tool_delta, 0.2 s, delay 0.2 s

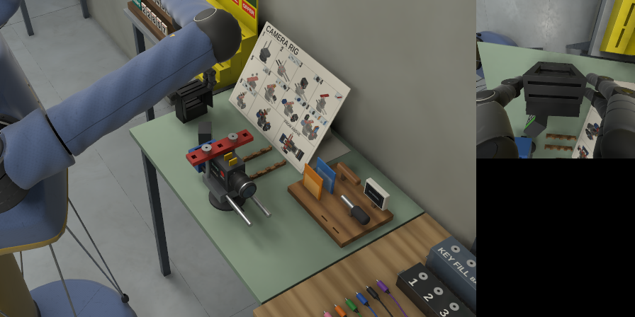R -164 1245 1581, 0 100 0, 80 0 59, 111, tips 0 -68 177, 15 66 178, -15 66 178. Base. Camera 1342, -1 70 71, 100 1 0

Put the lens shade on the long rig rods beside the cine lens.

R500500501500500500498t500503500i500498500m500498500 B500500500
